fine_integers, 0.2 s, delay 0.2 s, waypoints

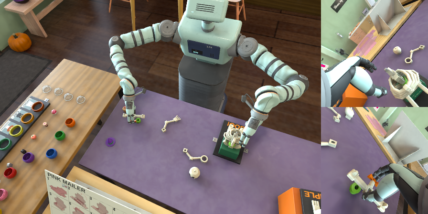R 623 -237 57, 1 -1 -100, 95 31 0, 43, tips 14 10 105, 19 66 106, 4 66 107. L 611 330 219, 0 -1 -100, -100 9 0, 55, tips 13 -6 104, 18 -72 106, 3 -75 105. Base. Camera 1125 230 1098, -49 -28 -82, -40 91 -7
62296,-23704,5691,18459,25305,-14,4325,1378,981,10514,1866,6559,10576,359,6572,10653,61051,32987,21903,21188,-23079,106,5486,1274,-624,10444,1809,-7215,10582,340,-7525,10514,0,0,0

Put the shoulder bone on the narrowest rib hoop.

59501,-22058,5526,14681,27754,-5,2944,1441,2415,10375,1795,5674,10465,406,6038,10530,61611,36788,19562,17456,-26058,64,5323,1291,-535,10439,1804,-7159,10582,339,-7252,10514,-19,-4,0
